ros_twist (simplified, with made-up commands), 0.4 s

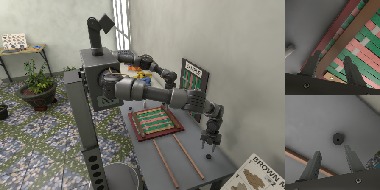R 572 -455 83, 0 0 -100, 67 -74 0, 49. L 575 27 87, 0 0 -100, -95 -33 0, 50. Base. Camera -61 -970 908, 32 80 -51, 92 -38 -3

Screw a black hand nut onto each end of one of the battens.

right_twist: {linear: {x: 0.021, y: -0.017, z: -0.078}, angular: {x: 0.01, y: 0.00, z: 0.30}}
right_gripper: {position: 0.049}
left_twist: {linear: {x: 0.056, y: 0.188, z: 0.002}, angular: {x: 0.01, y: 0.02, z: 1.87}}
left_gripper: {position: 0.050}
cmd_vel: {linear: {x: 0.000, y: 0.000}, angular: {z: 0.000}}
